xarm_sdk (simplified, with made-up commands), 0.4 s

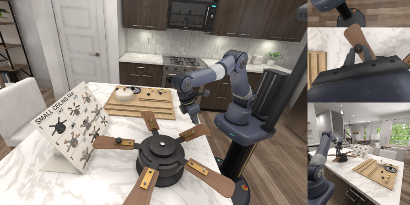R 538 105 197, -46 4 -89, 11 99 -1, 26. Base. Camera 992 588 614, -37 -80 -47, -92 39 7
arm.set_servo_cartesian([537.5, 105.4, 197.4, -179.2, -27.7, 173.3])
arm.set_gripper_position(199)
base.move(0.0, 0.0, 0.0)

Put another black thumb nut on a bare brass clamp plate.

arm.set_servo_cartesian([539.9, 111.6, 165.3, -179.5, -27.6, 173.8])
arm.set_gripper_position(123)
base.move(0.1, 0.2, 0.0)
